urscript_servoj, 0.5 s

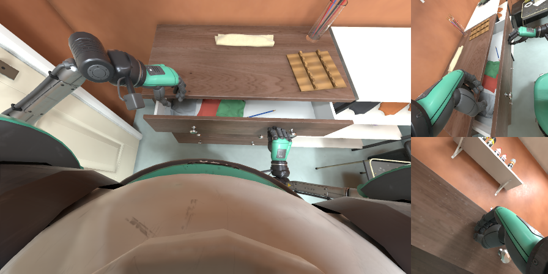R joints 20 54 -96 87 -90 -89 148, 349 -258 61, 89 5 -46, 46 3 89, 3, tips 15 38 124, 21 56 125, 4 56 125, -12 57 122, -27 59 109. L joints 10 60 -18 143 58 -70 6, 336 134 269, 0 0 -100, -65 76 0, 25, tips 15 -27 124, 21 -67 125, 4 -66 125, -13 -67 122, -28 -69 109. Torso joints 283. Base. Head 6 66. Camera 91 6 641, 33 4 -94, 10 -100 -1
servoj([0.3548, 0.9415, -1.6688, 1.5176, -1.5624, -1.5511, 2.5779]) # right
rq_move(247) # right
set_thumb([0.015, 0.038, 0.124]) # right
set_index([0.021, 0.056, 0.125]) # right
set_middle([0.004, 0.056, 0.125]) # right
set_ring([-0.012, 0.057, 0.122]) # right
set_little([-0.027, 0.059, 0.109]) # right
servoj([0.1736, 1.0448, -0.3211, 2.4902, 1.0193, -1.2158, 0.0965]) # left
rq_move(189) # left
set_thumb([0.015, -0.027, 0.124]) # left
set_index([0.021, -0.067, 0.125]) # left
set_middle([0.004, -0.066, 0.125]) # left
set_ring([-0.013, -0.067, 0.122]) # left
set_little([-0.028, -0.069, 0.109]) # left
set_torso([0.283])
set_base([0.000, 0.000, 0.0000])
set_head([0.0988, 1.1492])

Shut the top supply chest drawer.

servoj([0.4259, 0.9084, -1.6683, 1.4682, -1.5211, -1.4955, 2.5966]) # right
rq_move(217) # right
set_index([0.022, 0.069, 0.128]) # right
set_middle([0.003, 0.065, 0.129]) # right
set_little([-0.027, 0.060, 0.109]) # right
servoj([0.1759, 1.0403, -0.3274, 2.4819, 1.0175, -1.2145, 0.0917]) # left
rq_move(190) # left
set_thumb([0.015, -0.026, 0.124]) # left
set_little([-0.027, -0.069, 0.109]) # left
set_torso([0.284])
